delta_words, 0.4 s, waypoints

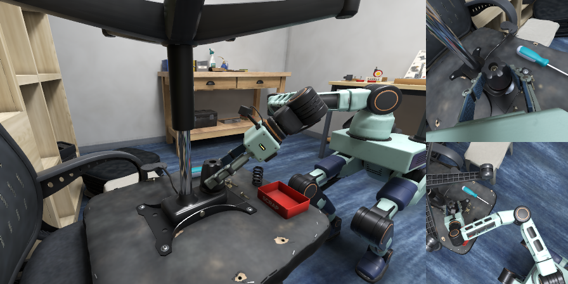R 7 263 490, -73 67 11, 14 0 99, 66. Base. Camera 886, 0 33 94, 100 0 0

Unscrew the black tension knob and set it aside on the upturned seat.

R away 1 ccw 13 close 9 B500500500
